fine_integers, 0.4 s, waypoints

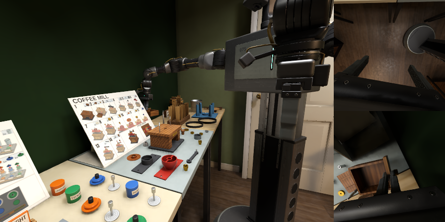R 431 -726 1008, 14 6 -99, 39 -92 0, 8. L 460 310 1129, 0 0 -100, -91 -41 0, 110. Base. Camera 809 472 1227, -42 -89 -19, -90 44 -4
43134,-72590,100784,-30397,-6170,-2308,810,46024,31012,112918,-26425,16991,-5,11000,0,0,0

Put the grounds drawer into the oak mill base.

40592,-67946,107586,-30429,-4691,-3888,0,45960,30991,112961,-26419,16989,-21,11000,8,0,1
